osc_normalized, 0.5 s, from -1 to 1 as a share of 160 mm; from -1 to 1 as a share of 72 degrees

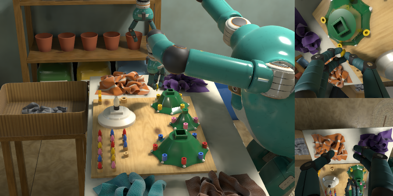R 462 -443 964, 0 0 -100, -100 -1 0, 47, tips 0 -32 145, 12 32 147, -12 31 147. L 431 -178 858, -4 -25 -97, 58 78 -22, 0, tips 0 9 144, 12 -12 147, -12 1 144. Base. Camera 631 1543 1714, -9 -88 -47, -100 9 1

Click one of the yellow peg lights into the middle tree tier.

[0.000, 0.000, 0.000, 0.000, 0.000, 0.000, 0.26, 0.000, 0.000, 0.000, 0.000, 0.000, 0.000, 0.000, 0.000, 0.000, -0.046, -0.117, -0.032, 0.000, 0.008, 0.034, 1.00, 0.000, -0.014, -0.006, 0.000, 0.006, -0.003, 0.000, 0.016, -0.008, 0.000, 0.000, 0.000]
